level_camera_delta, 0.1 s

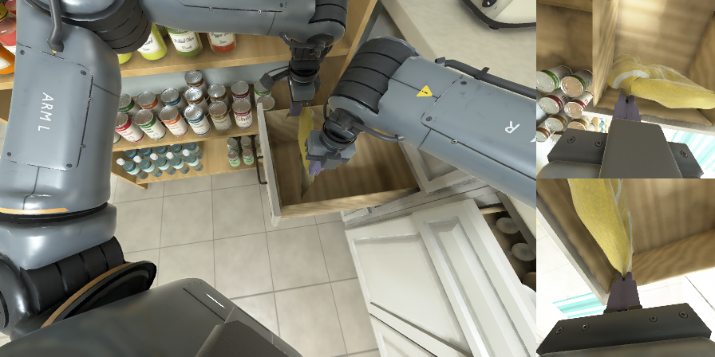R 124 439 198, -11 99 -10, 99 10 -5, 2. L 81 430 387, 0 100 6, 11 6 -99, 3. Base. Head 31 69. Camera 1184, 0 93 36, 100 0 0

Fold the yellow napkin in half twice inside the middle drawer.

R499499499499500500502 L500498501501499500503 B500500500
